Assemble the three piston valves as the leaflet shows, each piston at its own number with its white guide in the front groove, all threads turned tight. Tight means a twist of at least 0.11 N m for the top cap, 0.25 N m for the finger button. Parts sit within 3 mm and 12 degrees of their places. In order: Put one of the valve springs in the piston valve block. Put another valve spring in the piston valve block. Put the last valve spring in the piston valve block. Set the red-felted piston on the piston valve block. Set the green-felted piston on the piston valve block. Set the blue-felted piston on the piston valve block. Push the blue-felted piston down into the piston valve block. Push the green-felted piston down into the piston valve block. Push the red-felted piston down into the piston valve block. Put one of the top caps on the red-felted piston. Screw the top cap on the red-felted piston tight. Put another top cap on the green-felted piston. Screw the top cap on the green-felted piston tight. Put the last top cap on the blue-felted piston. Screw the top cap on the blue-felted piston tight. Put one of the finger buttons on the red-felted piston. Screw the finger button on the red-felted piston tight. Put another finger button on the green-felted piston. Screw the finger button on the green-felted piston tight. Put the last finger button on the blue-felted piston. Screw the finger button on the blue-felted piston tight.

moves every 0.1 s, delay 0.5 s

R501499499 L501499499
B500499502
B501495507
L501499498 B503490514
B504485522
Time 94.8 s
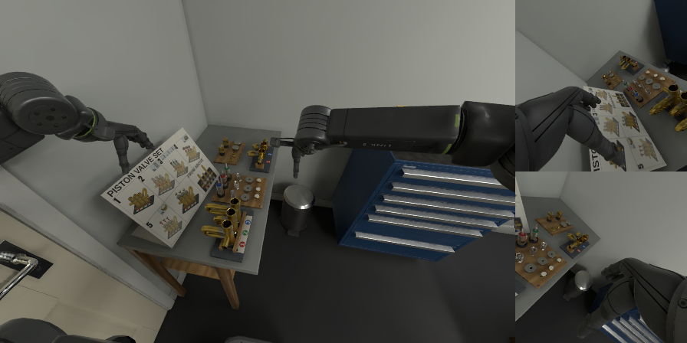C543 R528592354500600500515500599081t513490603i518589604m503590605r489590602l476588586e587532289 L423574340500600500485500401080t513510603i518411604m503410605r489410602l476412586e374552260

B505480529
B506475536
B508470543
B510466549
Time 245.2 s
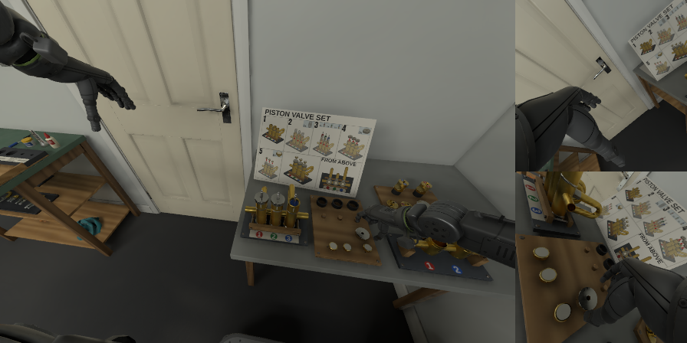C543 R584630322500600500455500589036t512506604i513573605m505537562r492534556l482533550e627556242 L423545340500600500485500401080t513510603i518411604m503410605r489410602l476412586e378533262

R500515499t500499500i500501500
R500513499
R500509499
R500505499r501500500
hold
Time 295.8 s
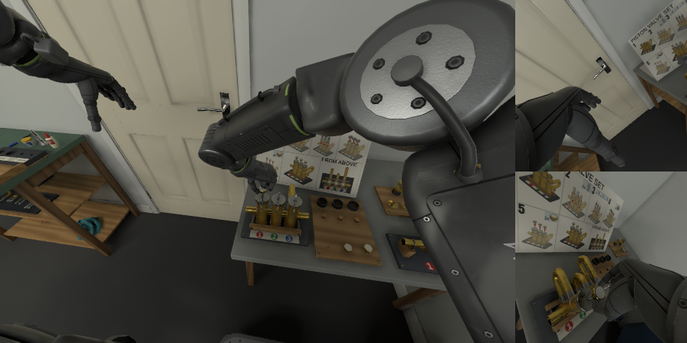C543 R502598334500600500594500534012t509524603i513561605m506537553r492536547l482535543e532515287 L424545340500600500485500401080t513510603i518411604m503410605r489410602l476412586e378532262

R502500498500452501500l501500501e557509516
R502500498500442501500e568515517
R501499499501439501500r500500502l500500502
R501498499501438501500e554502500
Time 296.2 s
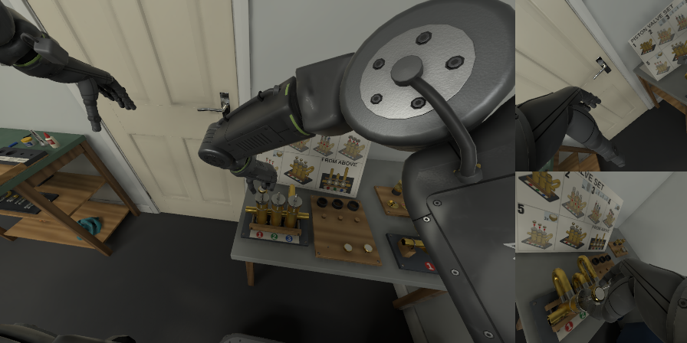C543 R503598334500600499594500534022t512516604i512564605m506537559r492535552l482533548e533515287 L424545340500600500485500401080t513510603i518411604m503410605r489410602l476412586e378532262

R500499499501438501500l500500501e555506497
R500499498500438500500
R501500498500438500500
R502499499500438500500
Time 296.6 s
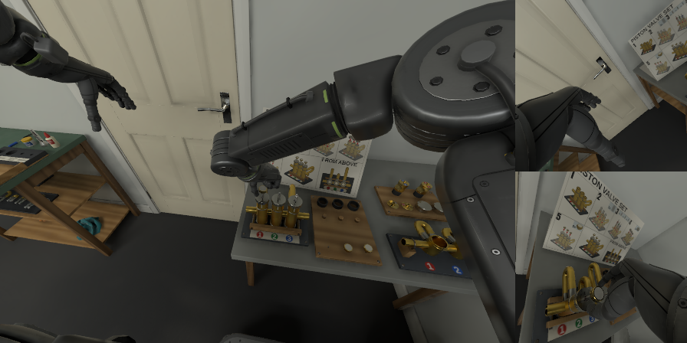C543 R503598334500600499564501577021t512516605i513562605m506537562r492534554l482533549e553518292 L424545340500600500485500401080t513510603i518411604m503410605r489410602l476412586e378532262

R502499500500449501500
R501499500501468501500
hold
R500499499
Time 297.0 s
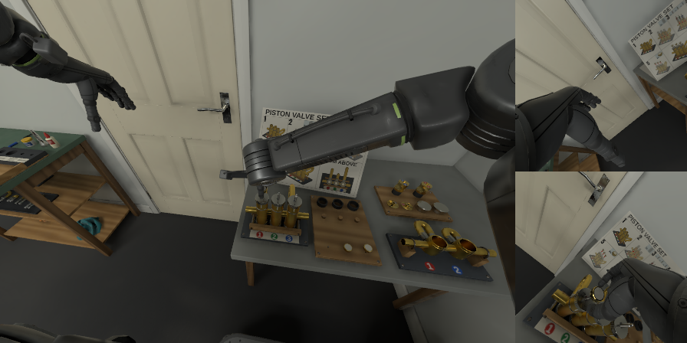C543 R503597334501600499497501600021t512516605i513562605m506537562r492534556l482533550e571520290 L424545340500600500485500401080t513510603i518411604m503410605r489410602l476412586e378533262

R501499499500500501500
hold
hold
hold
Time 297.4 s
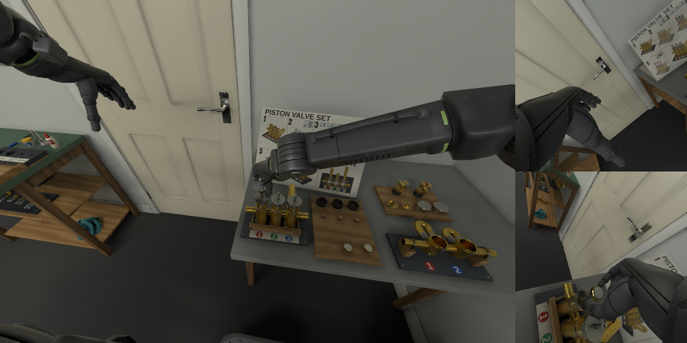C543 R502597334501600500446500584021t512516605i513562605m506537562r492534556l482533550e580524289 L423545340500600500485500401080t513510603i518411604m503410605r489410602l476412586e378533262

Rt500503500i499498500
Rt500505500i499496500
Ri500496500
Rt500505500i500495500
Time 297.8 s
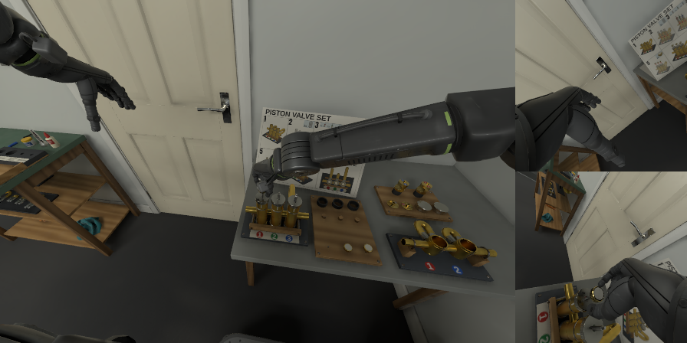C543 R503597334500600500445500584021t512516605i513562605m506537562r492534556l482533550e581524289 L423545340500600500485500401080t513510603i518411604m503410605r489410602l476412586e378532262

Rt500505500i500495500
Ri500495500
Rt500500499i500499500
Rt502519493i503481493m500500499r500500499l500500499
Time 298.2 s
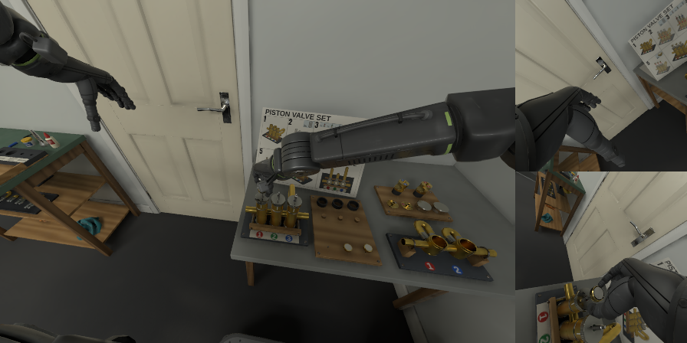C543 R503597334500600500445500584017t512519605i512560605m506537562r492534556l482533550e581524289 L423545340500600500485500401080t513510603i518411604m503410605r489410602l476412586e378533262

Rt505536482i507465481m500500497r500500497l500500498
Rt507546470i510457468l501500498
Rt507544471m500500497l501500498
Rt507544470i510457468m500500497r500500498l501500498
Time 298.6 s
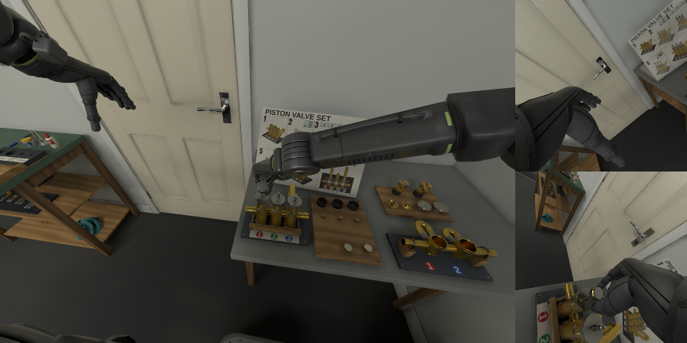C543 R503597334500600500445500584011t512522605i512556606m506537562r492534556l482533550e581524289 L423545340500600500485500401080t513510603i518411604m503410605r489410602l476412586e378532262

R500499499500501500500t508542472r500500498l500500498
R500499499500505500500t508540473i511454467m500500497r500500498l500500498
R500499499500510500500
R500499498500514500500m500500498r499500498l500500498
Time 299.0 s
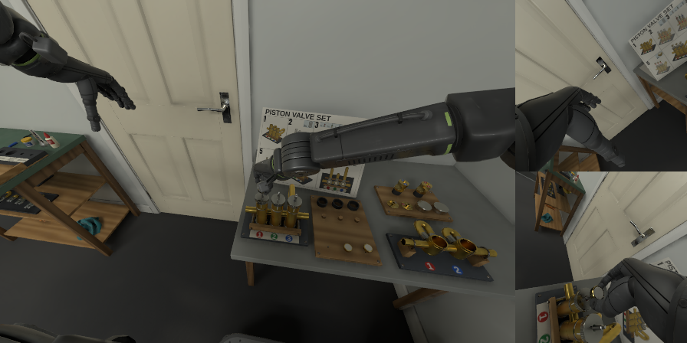C543 R503597334500600500445500584007t512527603i513556605m506537560r492534553l483533548e581524289 L423545340500600500485500401080t513510603i518411604m503410605r489410602l476412586e378532262

R499499498500515500500m500500498r499500498
R500499498500514500500
R500499499500512500500m500500498r500501498l500501499e490495502
R500499499500511500500
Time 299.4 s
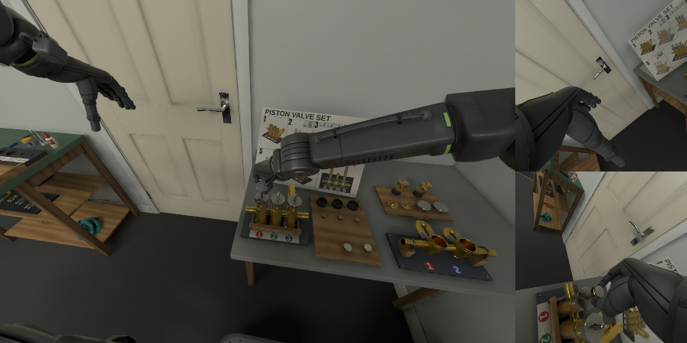C543 R503597334500600500449500586006t511528603i513557604m506537556r492534551l482533546e580524289 L423545340500600500485500401080t513510603i518411604m503410605r489410602l476412586e378533262

R500499499500510500500
R501499499500510500500
R501499499500510500500t514540473m500501499r500501499l500501499
R501499499500510500500
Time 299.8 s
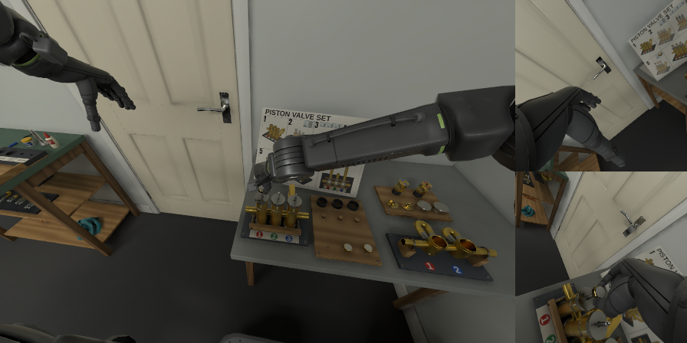C543 R502598333500600500463500593006t508528603i513557604m506537554r491534549l482533544e577523290 L423545340500600500485500401080t513510603i518411604m503410605r489410602l476412586e378533262

R501499499500510500500
R501499499500498500500t516540472i510455468
R501499499500495500500
hold
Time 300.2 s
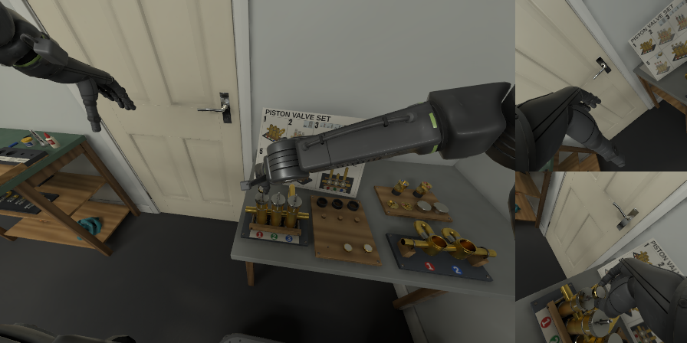C543 R502598333500600500474500597006t506529602i514557604m506537553r492535548l482534543e575522290 L424545340500600500485500401080t513510603i518411604m503410605r489410602l476412586e378533262

R500499498
hold
R499499498500501500500
R499499498500506500500t515540472i511455469
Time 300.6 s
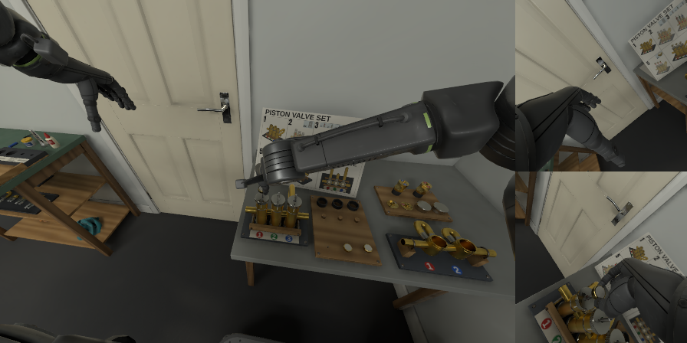C543 R503598333500600500477500597006t507529602i513557604m506538552r492536547l482535543e575522290 L423545340500600500485500401080t513510603i518411604m503410605r489410602l476412586e378533262

R499499498500511500500
R499499498500515500500
R499499499500515500500
R498499498500511500500e488496502
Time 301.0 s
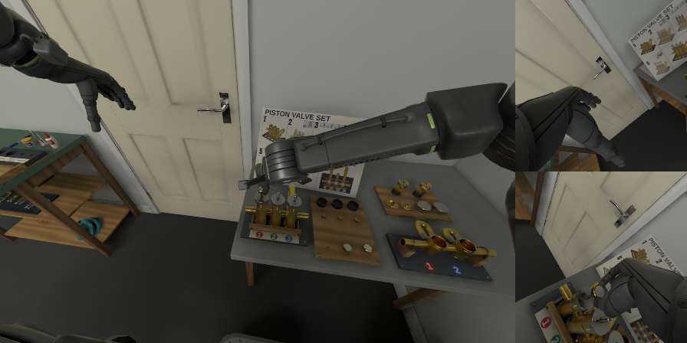C543 R502598333500600500476500597006t508529602i513557604m506538552r492536547l482535543e575522290 L423545340500600500485500401080t513510603i518411604m503410605r489410602l476412586e378533262

Rt517540472
hold
hold
R500499499500500500500t519540471i512455470
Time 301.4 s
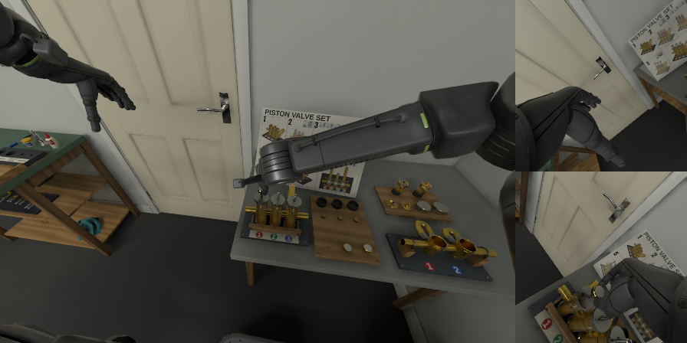C543 R502598333500600500489500599006t507529602i513557604m506538552r492536547l482535543e572522291 L423545340500600500485500401080t513510603i518411604m503410605r489410602l476412586e378533262

hold
hold
hold
hold
hold
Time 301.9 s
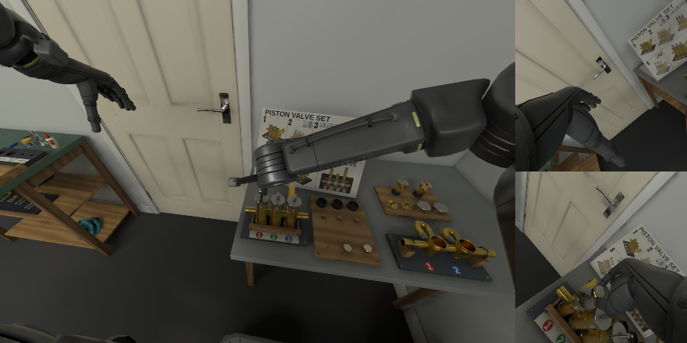C543 R502598333500600500494500600006t506529602i513557604m506538552r492536547l482535543e570521291 L423546340500600500485500401080t513510603i518411604m503410605r489410602l476412586e378533262

R494499499t507538473i510457470
hold
Rt505534479i508461477
Rt507504498i503485494
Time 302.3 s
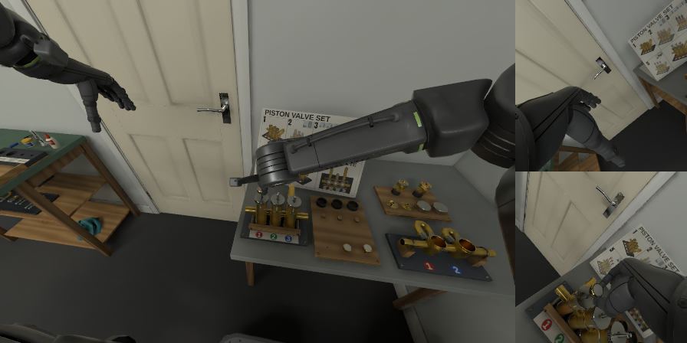C543 R503598333500600500494500600003t512531602i513556604m506538552r492536547l482535543e570521291 L423545340500600500485500401080t513510603i518411604m503410605r489410602l476412586e377533262

R492498493t504482508i499505501
R493498492t504482508i499507501
Rt505481508i499506501
Rt504480508i499505501
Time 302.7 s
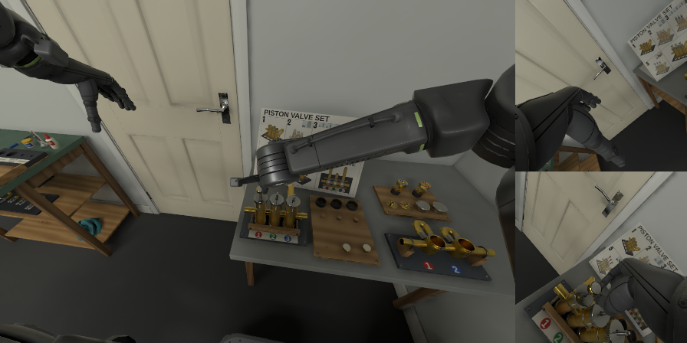C543 R503598334500600500494500600000t509549594i513551603m506538552r492536547l482535543e570521291 L423545340500600500485500401080t513510603i518411604m503410605r489410602l476412586e377533262

Rt505476508i500506500m500499501
R496500492500500500500t505461510i500510501m500499504r500498502l500500501
Rt507454510i500508501m500499506r500498505l500498504
Rt509448509i500504501m500499504r500499504l500499503
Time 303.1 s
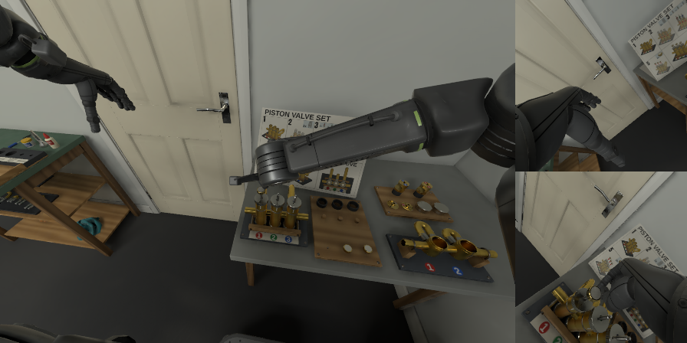C543 R503598334500600500494500600000t506548594i513554604m506539552r492536547l482535543e570521290 L423546339500600500485500401080t513510603i518411604m503410605r489410602l476412586e377533261

Rt512444506i500499500m500500505r500500503l501499505
Rt517446503i500499500m500500505r500500502
Rt511487499l501499503
Rt501515501r500500502
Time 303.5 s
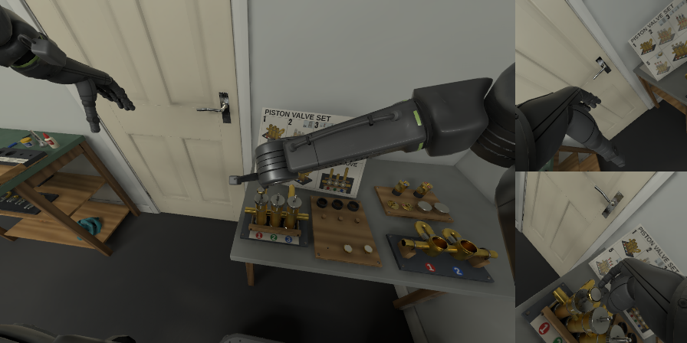C543 R503598334500600501495499600000t506545594i513563605m506537554r492535548l481535543e570521289 L423546339500600500485500401080t513510603i518411604m503410605r489410602l476412586e377533260

R503500502t496522502l500500501
R502492499t496517501r500500502l500500501
R501484497t496509500
R504480496500499500500t497504500
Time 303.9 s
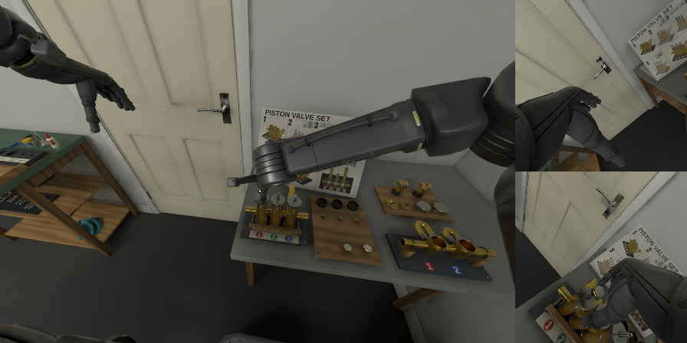C543 R502598333500600501494499600048t518490602i513565605m506537561r492534552l482533548e570521292 L423545339500600500485500401080t513510603i518411604m503410605r489410602l476412586e378533263

R511481495500498500500
R525486491500496500500
R539491487500494500500e540494480
R552496482500493500500e551497473
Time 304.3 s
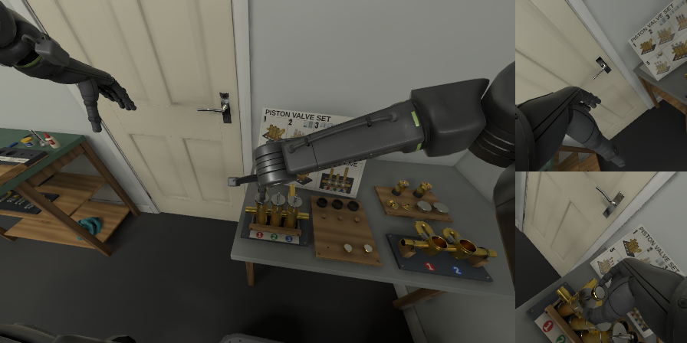C543 R502597333500600500494500600027t515511604i513565605m506537562r492534554l482533550e571520290 L424546340500600500485500401080t513510603i518411604m503410605r489410602l476412586e378533262

R560500478500493500500e558502467
R564505476500493500500e562508462
R565509475500493500500
R565513476499493500500
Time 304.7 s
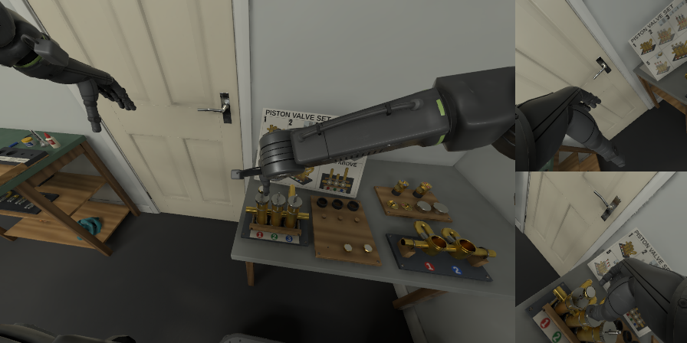C543 R507591332500600500491500600024t513514604i513565605m506537562r492534555l482533550e579518286 L424546340500600500485500401080t513510603i518411604m503410605r489410602l476412586e378533262

R564517476499493499500e560537450
R562523477499493499500e558551447
R560528478500493499500e553562443
R557535479500493500500e540559443
